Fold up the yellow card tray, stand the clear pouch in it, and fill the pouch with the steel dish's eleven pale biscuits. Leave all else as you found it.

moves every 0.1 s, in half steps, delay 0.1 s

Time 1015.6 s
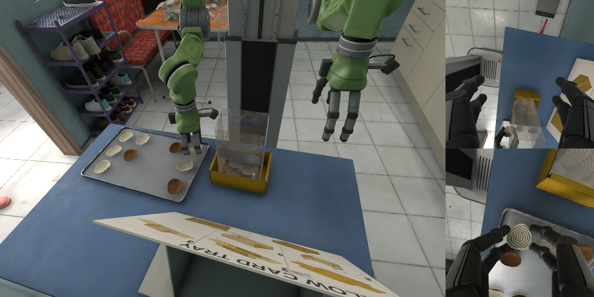C547 R468627376500600500508500400031t518477646i518524646m482524647r482475647e472563453 L557585353500600500490500401120t519568646i518432647m482432647r482568646e568547426

R516380492501442502500
R518378491503432501500
R519378490503432501500
R521384489502432499500
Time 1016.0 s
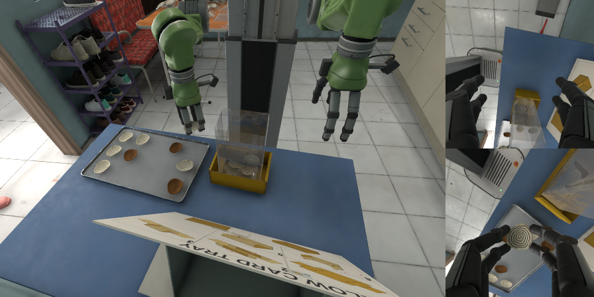C547 R471603375500600499543500410031t518477646i518524646m482524647r482475647e472556450 L557585353500600500490500401120t519568646i518432647m482432647r482568646e568547426

R528392485502432499500
R550416474502438499500
R572444460501448502500
R588472452500458500500e515462442 Le500502500
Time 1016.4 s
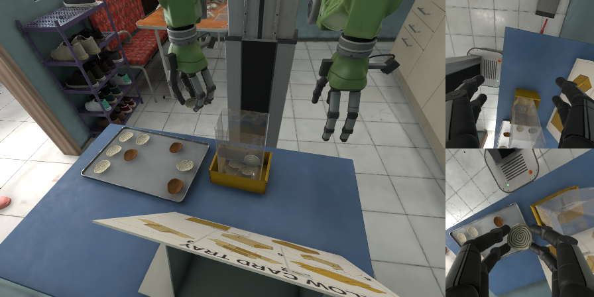C547 R477581371500600500580500440031t518477646i518524646m482524647r482476647e472543444 L557585354500600500490500401120t519568646i518432647m482432647r482568646e568547426

R596490447500464500500
R598502446499466498500
R591514450499466498500
R566546463499476498500
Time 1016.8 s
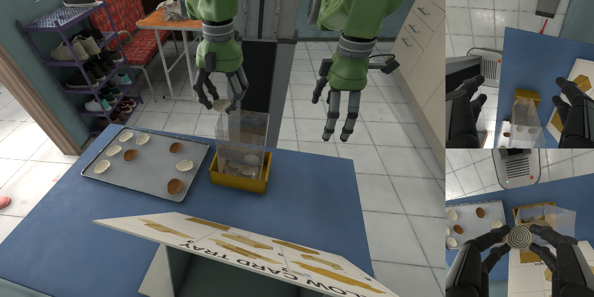C547 R496578360499600501593501464031t518477646i518524646m482524647r482476647e477538430 L557585353500600500490500401120t519568646i518432647m482432647r482568646e568547426

R535582481
R513604495496498497500
R501610502
R497600504
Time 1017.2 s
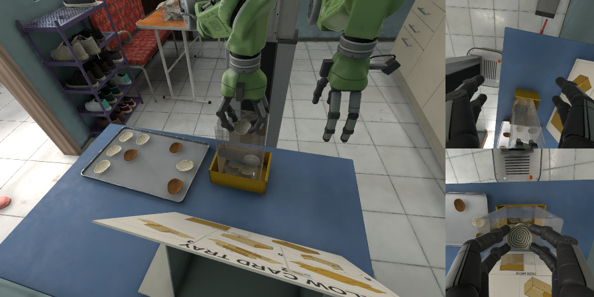C547 R506590355499600501597502475031t518477646i518524646m482524647r482476647e481546425 L557585353500600500490500401120t519568646i518432647m482432647r482568646e568547426

R496582502
R498548501
R499518503
R499502503
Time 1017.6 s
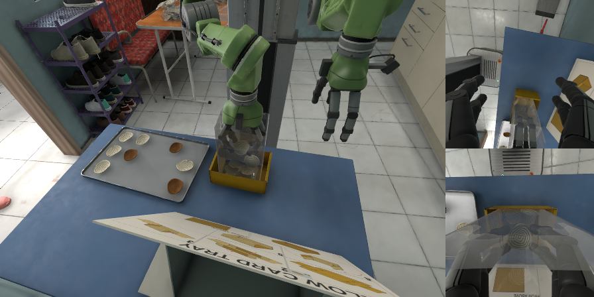C547 R506609355499600501597501475031t518477646i518524646m482524647r482476647e480553426 L557585353500600500490500401120t519568646i518432647m482432647r482568646e568547426

hold
hold
Rt500499500i500499500m500500499r500500499
Rt500493500i500505500m500505500r500495500
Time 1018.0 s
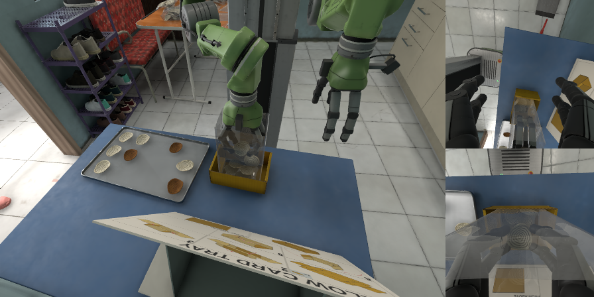C547 R506610355500600500597500475031t518477646i518524646m482524647r482476647e480553427 L557585353500600500490500401120t519568646i518432647m482432647r482568646e568547426

Rt500490500i500509500m500509500r500491500
Rt500491500i500509500r500492500
hold
hold
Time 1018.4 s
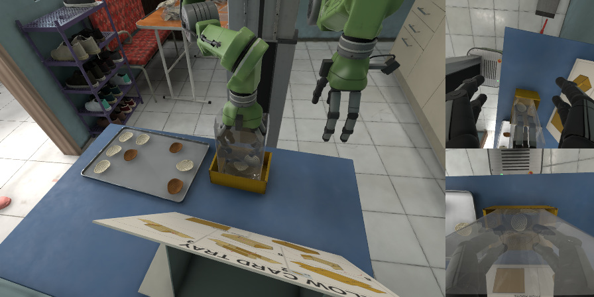C547 R506610355500600500597500475047t518468646i518531647m482531647r482468647e480554427 L557585353500600500490500401120t519568646i518432647m482432647r482568646e568547426

hold
Rm500501500
hold
hold
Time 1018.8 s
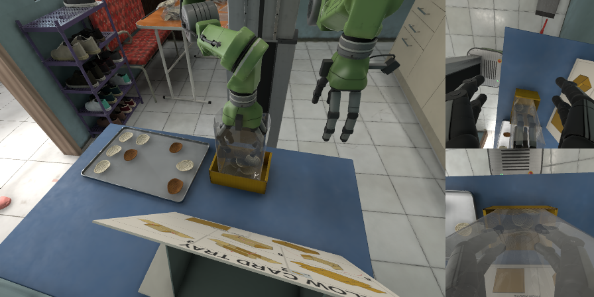C547 R506610355500600500597500475051t518466646i518534646m482533647r482466646e480554427 L557585353500600500490500401120t519568646i518432647m482432647r482568646e568547426

R499498503t500505500i500495500m500494500r500505500
R499496503t500511500i500489500m500489500r500511500
Rt500508500i500492500m500492500r500508500
R499496503t500511497i500483496m500484496r500517496
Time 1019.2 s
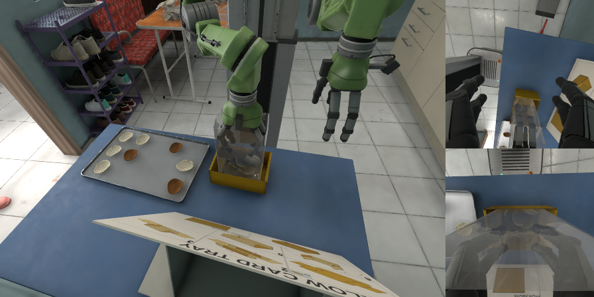C547 R506609355500600500597500475042t518471647i518529647m482529647r482470647e480553427 L557585353500600500490500401120t519568646i518432647m482432647r482568646e568547426

R499490503t500522492i500469487m500469487r500531487
R498476501t500527488i500463481m500462481r500538481
R500438500t500518493i500477489m500476489r500523489
R501404502t500487506i500519509m500516507r500484507
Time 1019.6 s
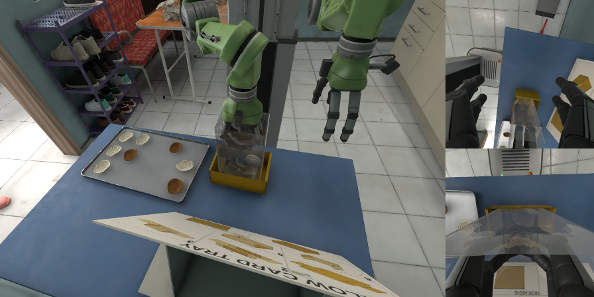C547 R506606355500600500597500475000t518492641i518502638m482505639r482495639e480553427 L557585353500600500490500401120t519568646i518432647m482432647r482568646e568547426

R501424502r500484507
R499470503
hold
Rm500503501
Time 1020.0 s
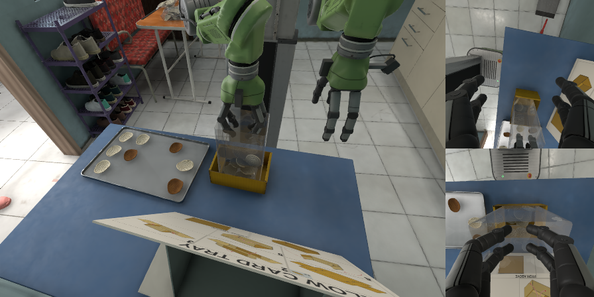C547 R506594355500600499597500475024t518480646i518520646m482520646r482480646e480548426 L557585353500600500490500401120t519568646i518432647m482432647r482568646e568547426

Rt500499500
R499500503
R499486503
R499442503
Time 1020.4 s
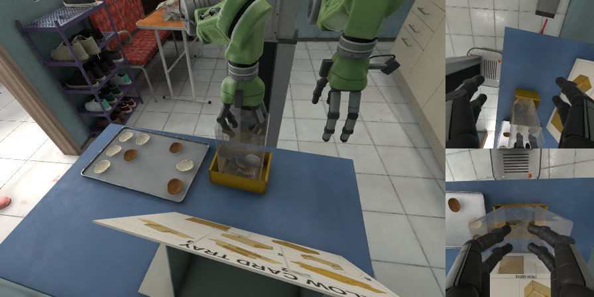C547 R506594355500600500597500475027t518478647i518521647m482521647r482479646e480548425 L557585353500600500490500401120t519568646i518432647m482432647r482568646e568547426

R486408503500504500500
R447420510502516499500
R408454514502528499500
R385482518502536499500
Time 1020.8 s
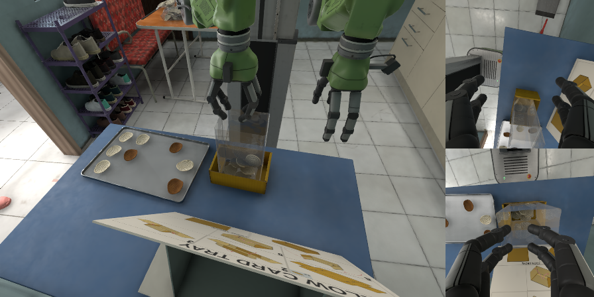C547 R499579355500600500595499468027t518478647i518521647m482521647r482479646e479541425 L557585353500600500490500401120t519568646i518432647m482432647r482568646e568547426

R379500519501540502500e472488533 Le500502500
R383520519501544502500
R400544516501550502500
R427576511501556502500
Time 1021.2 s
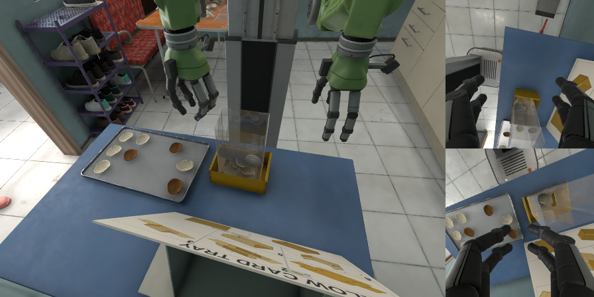C547 R475580359501600499581499441027t518478647i518521647m482521647r482479646e473540432 L557585353500600500490500401120t519568646i518432647m482432647r482568646e568547426

R455586508501554502500
R479558507501534502500
R493520504
hold
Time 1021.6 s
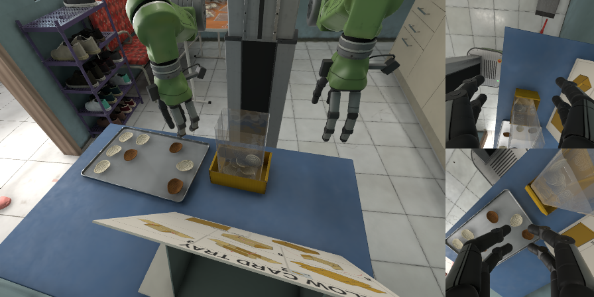C547 R467594360501600500560500420027t518478647i518521647m482521647r482479646e471549434 L557585353500600500490500401120t519568646i518432647m482432647r482568646e568547426

hold
hold
R490550503498526501500t500499500i500501500m500501500r500498500
R480602504500550500500t500493500i500507500m500507500r500493500
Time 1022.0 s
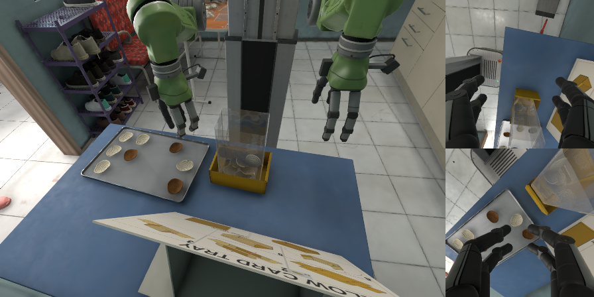C547 R466594360500600500559500419027t518478647i518521647m482521647r482479646e471550434 L557585354500600500490500401120t519568646i518432647m482432647r482568646e568547426

R475624504500560500500t500488500i500512500m500512500r500488500
R477620503498558501500
R485606506497538499500
R494584505
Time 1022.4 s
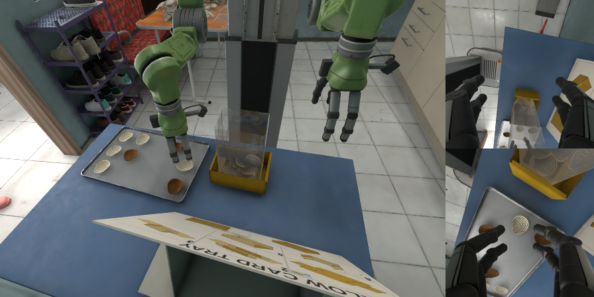C547 R462620360500600501522501402049t518467647i518532647m482532647r482468646e471559436 L557585353500600500490500401120t519568646i518432647m482432647r482568646e568547426

R497552504
R499526503
R501508502498500501500
R501502502
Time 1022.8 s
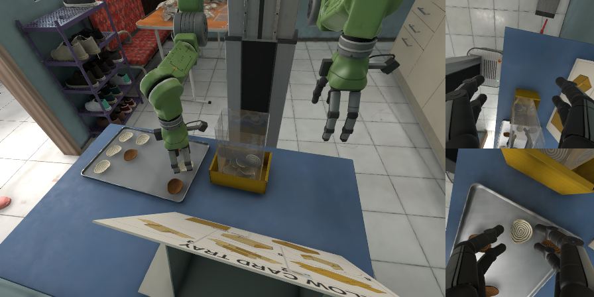C547 R461630361500600500520500402051t518466647i518533647m482533647r482467646e471562437 L557585353500600500490500401120t519568646i518432647m482432647r482568646e568547426

hold
hold
R503518501500516500500t500503500i500497500m500497500r500502500
R506532499500530500500t500505500i500495500m500495500r500505500
R506526499500522500500t500505500i500495500m500495500
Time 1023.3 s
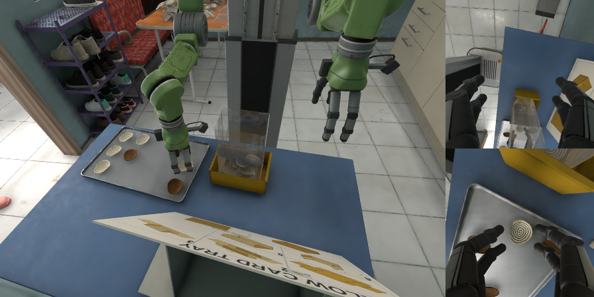C547 R461631360500600500515500401050t518467647i518533647m482533647r482467646e471562437 L557585353500600500490500401120t519568646i518432647m482432647r482568646e568547426

R503508501498508501500t500505500i500495500m500495500r500505500
Rt500505500i500495500m500495500r500505500
R500502504500500500500t500505500i500495500m500495500r500505500
Rt500505500i500495500m500495500r500505500
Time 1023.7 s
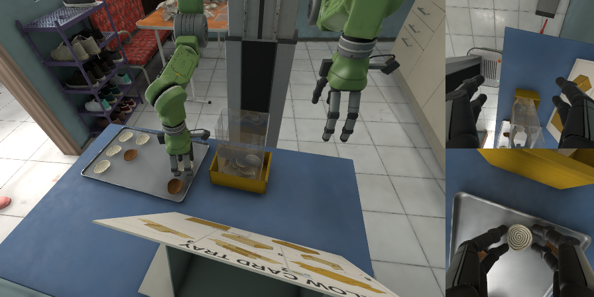C547 R462634360500600500505500400038t518474647i518527647m482527647r482473646e471563436 L557585353500600500490500401120t519568646i518432647m482432647r482568646e568547426

Rt500505500i500495500m500495500r500505500
Rt500501500i500499500m500499500r500501500
Rt500502499i500496499m500496499r500503499
hold
R499500503
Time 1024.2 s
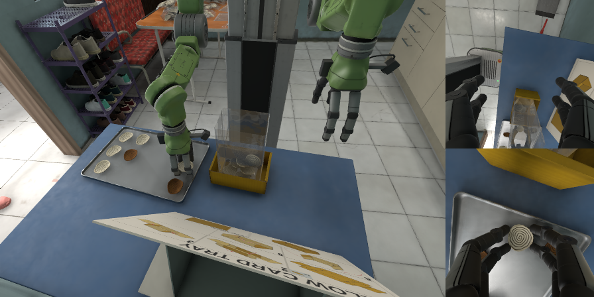C547 R462634360500600500505500400032t518477647i518524647m482525647r482476647e471563436 L557585353500600500490500401120t519568646i518432647m482432647r482568646e568547426

R499486503
R499468503
R504432503500492500500
R507402501500482500500
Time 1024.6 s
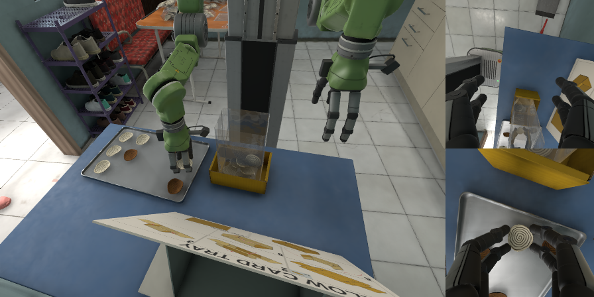C547 R462631360500600500505500400031t518477647i518524647m482525647r482476646e471562437 L557585353500600500490500401120t519568646i518432647m482432647r482568646e568547426

R513384500500462500500
R520380499502444499500
R521378498503434501500
R523380497503432501500
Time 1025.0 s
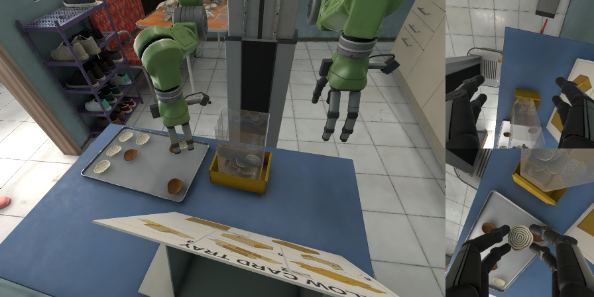C547 R464609360500600499530499405031t518477647i518524647m482525647r482476646e471558437 L557585354500600500490500401120t519568646i518432647m482432647r482568646e568547426

R528384497502430499500
R535394497502432499500
R558416494503438501500
R582442493503448501500
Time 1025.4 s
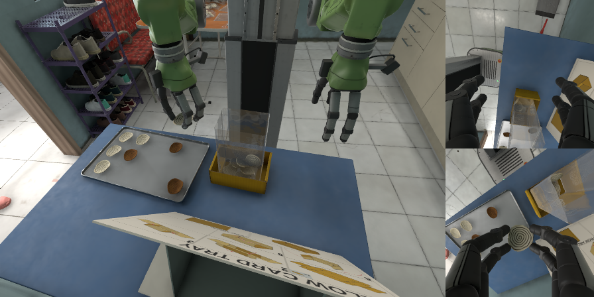C547 R470585359500600499572499430031t518477647i518524647m482525647r482476646e472547433 L557585353500600500490500401120t519568646i518432647m482432647r482568646e568547426

R601470490502456499500
R609490488499462498500
R611502487499466498500
R604510488499468498500
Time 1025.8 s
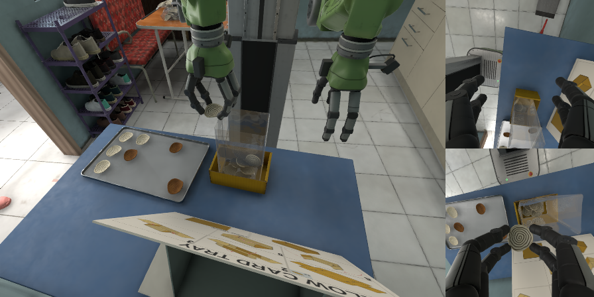C547 R492578356500600500592500461031t518477647i518524647m482525647r482476646e476541428 L557585353500600500490500401120t519568646i518432647m482432647r482568646e568547426

R576544494499476498500
R542582498499488498500
R516606501
R504608503
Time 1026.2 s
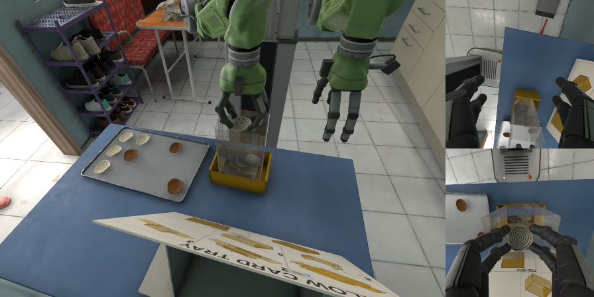C547 R506590355499600501597501474031t518477647i518524647m482525647r482476646e481546424 L557585353500600500490500401120t519568646i518432647m482432647r482568646e568547426

R497598504
R497580504
R498548501
hold
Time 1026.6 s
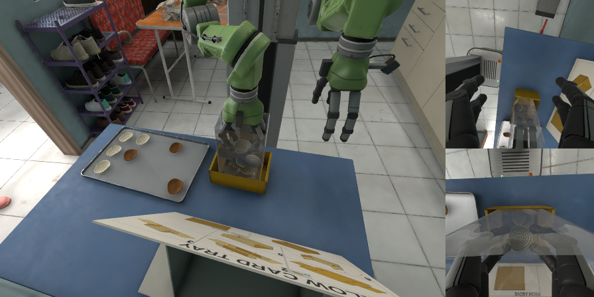C547 R506609355500600501597501474031t518477647i518524647m482525647r482476646e480555426 L557585353500600500490500401120t519568646i518432647m482432647r482568646e568547426

hold
hold
hold
Rt500505499i500493498m500492498r500507498
R499500503t500514495i500480493m500479493r500520493
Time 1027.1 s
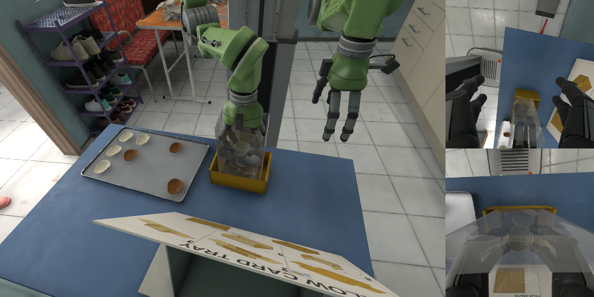C547 R506609355500600500597500474031t518477647i518524647m482525647r482476646e480556426 L557585353500600500490500401120t519568646i518432647m482432647r482568646e568547426

R499500503t500524490i500467485m500466484r500533485e501510497 Le500498500
Rt500529486i500460479m500459478r500540479
R499498503t500518492i500469485m500473486r500531486
R499494503t500497500i500491496m500495497r500509497
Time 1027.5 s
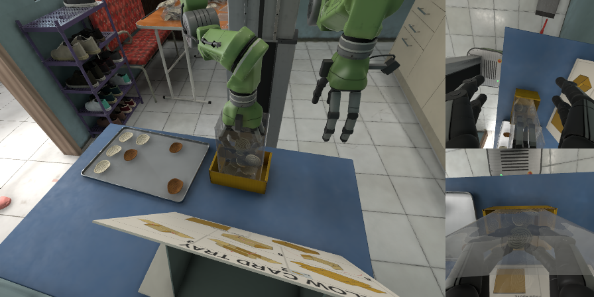C547 R506609355500600500597500474000t519495639i518506640m482504639r482493640e480558426 L557585353500600500490500401120t519568646i518432647m482432647r482568646e568547426

R499490503t500474506i500525506m500527507r500476506
R500480500t500473506i500529507m500530507r500473506
R500446500m500523505
R499404503
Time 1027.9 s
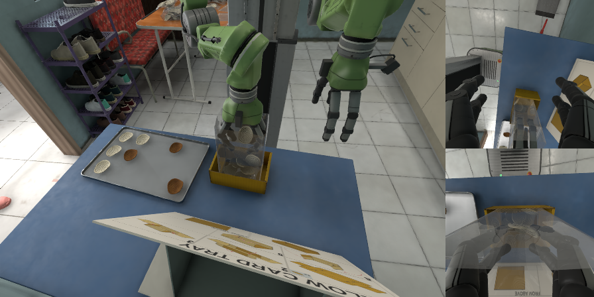C547 R506607355500600500596500474035t519473645i518524645m482524645r482476645e480557426 L557585353500600500490500401120t519568646i518432647m482432647r482568646e568547426

R497380504
R494376505
R464406517
R424444536503502501500
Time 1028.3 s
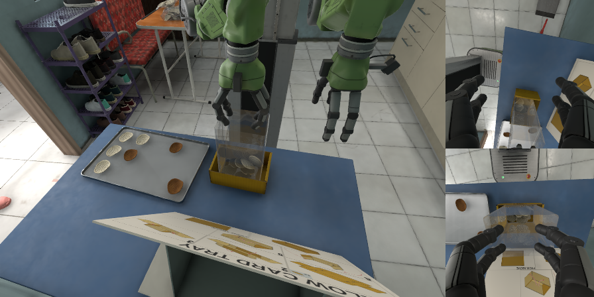C547 R505582355501600499597499474052t519466646i518534647m482534647r482466646e480548424 L557585353500600500490500401120t519568646i518432647m482432647r482568646e568547426

R396476548
R387492551501504502500
R383508553
R385520552503504501500
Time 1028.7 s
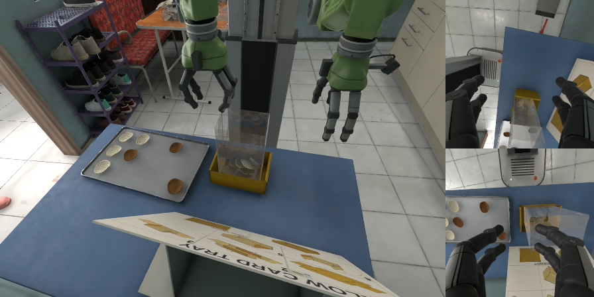C547 R484578364501600499596499472052t519466646i518534647m482534647r482466646e474543434 L557585353500600500490500401120t519568646i518432647m482432647r482568646e568547426

R391540551
R396556548502502504500
R400570546502504504500
R400574546
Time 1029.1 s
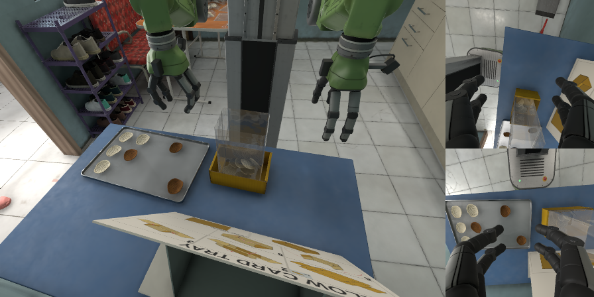C547 R462587374501600500595499470052t519466646i518534647m482534647r482466646e472547446 L557585353500600500490500401120t519568646i518432647m482432647r482568646e568547426

R402576545501502502500
R402576545499502503500
R403576544499504503500
R403576544
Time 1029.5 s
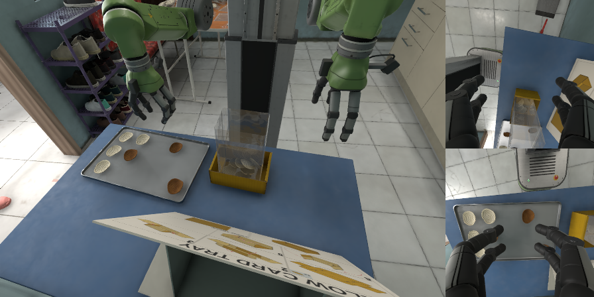C547 R441602383501600500595499468052t519466646i518534647m482534647r482466646e474554451 L557585353500600500490500401120t519568646i518432647m482432647r482568646e568547426

R405578543499504503500
R411582542
R435582532
R463580520
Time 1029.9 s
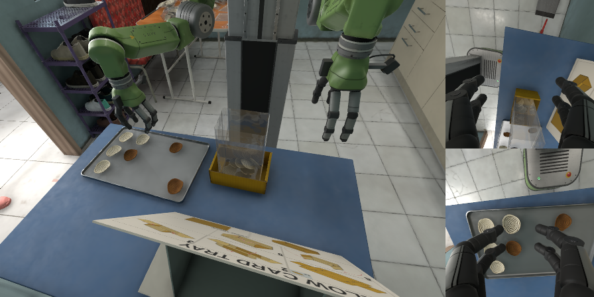C547 R422619391502600500594498466052t519466646i518534647m482534647r482466646e473558449 L557585353500600500490500401120t519568646i518432647m482432647r482568646e568547426

R484560508
R497532504
R502512504
hold
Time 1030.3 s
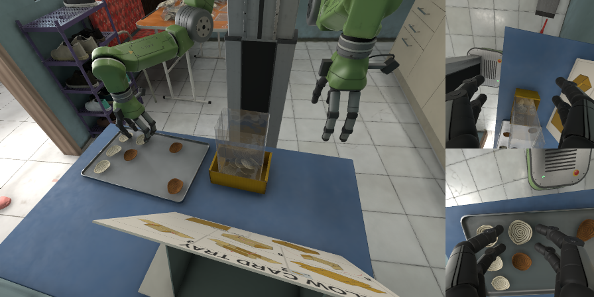C547 R419629392501600500594499466052t519466646i518534647m482534647r482466646e472561448 L557585353500600500490500401120t519568646i518432647m482432647r482568646e568547426

R501500502
hold
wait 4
R503498501
hold
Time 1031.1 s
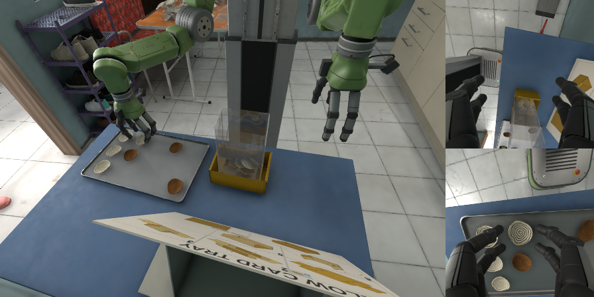C547 R419630393500600500594500466052t519466646i518534647m482534647r482466646e473561448 L557585353500600500490500401120t519568646i518432647m482432647r482568646e568547426

hold
R501500502
R501506502500496500500t500504500i500495500m500495500r500504500
R503524501500480500500t500505500r500505500
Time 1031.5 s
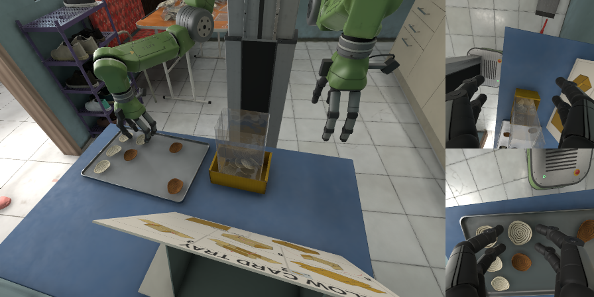C547 R419630392500600500594500466052t519466646i518534647m482534647r482466646e473561448 L557585353500600500490500401120t519568646i518432647m482432647r482568646e568547426

R503532501500474500500t500505500i500495500m500495500
R503520501500482500500t500505500i500495500m500495500r500505500
Rt500505500i500494500m500495500r500505500
Rt500505500m500495500
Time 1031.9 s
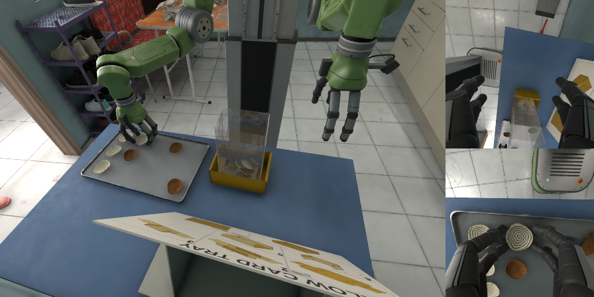C547 R420634392501600500598499479040t519473646i518528647m482528647r482472646e472562448 L557585353500600500490500401120t519568646i518432647m482432647r482568646e568547426

Rt500505500i500495500m500495500r500504500
Rt500505500i500495500m500499500r500505500
Rt500499500i500498500r500500501
Rt500502499i500496499m500495499r500503499
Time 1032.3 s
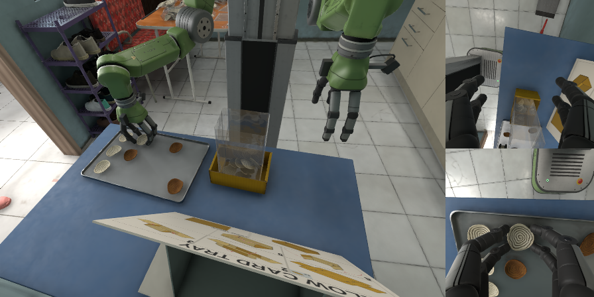C547 R420634392501600500598499479033t519477647i518525647m482526647r482476647e472562448 L557585353500600500490500401120t519568646i518432647m482432647r482568646e568547426

R499496503r500502499
R499484503
R506458499
R519426492m500496499r500503499
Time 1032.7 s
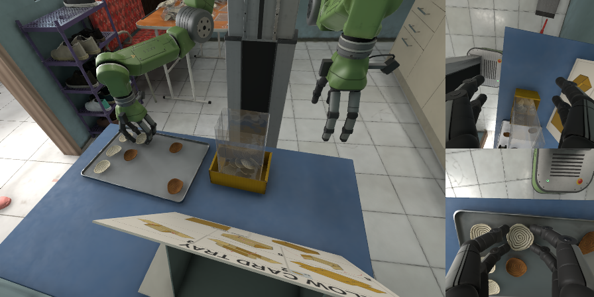C547 R420632393500600500598500479032t519476647i518525647m482525647r482475647e473561448 L557585353500600500490500401120t519568646i518432647m482432647r482568646e568547426

R539406484e507476510
R565406473500502500500e507474514
R585414464
R597420460502502499500
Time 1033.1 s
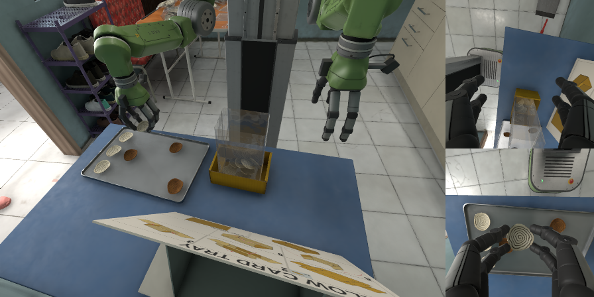C547 R430614388499600499598501479032t519476647i518525647m482525647r482475646e474557450 L557585354500600500490500401120t519568646i518432647m482432647r482568646e568547426

R598420458501502497500
R598420458
R596420459501502497500
R596420459501504497500
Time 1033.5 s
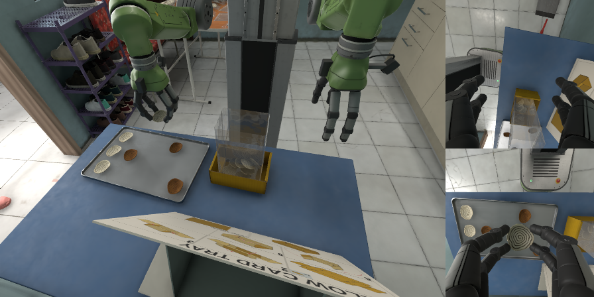C547 R450597379499600500597501478032t519476647i518525647m482525647r482475646e473553451 L557585353500600500490500401120t519568646i518432647m482432647r482568646e568547426

R598422459
R604428457499502498500
R604440457499502498500
R602460458
